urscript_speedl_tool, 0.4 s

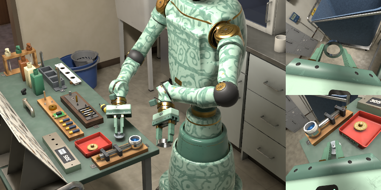R -143 1181 1729, 1 58 -82, -100 2 0, 14. L 48 1073 1496, -7 57 -82, -63 61 48, 57. Base. Camera 1220, -2 50 87, 100 3 0

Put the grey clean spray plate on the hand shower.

speedl(in_tool([0.116, -0.084, -0.009, 0.20, -0.01, -0.14]), a=5) # right
rq_move(254) # right
speedl(in_tool([0.000, 0.000, 0.000, 0.00, 0.00, 0.00]), a=5) # left
rq_move(144) # left
set_base([0.000, 0.000, 0.000])
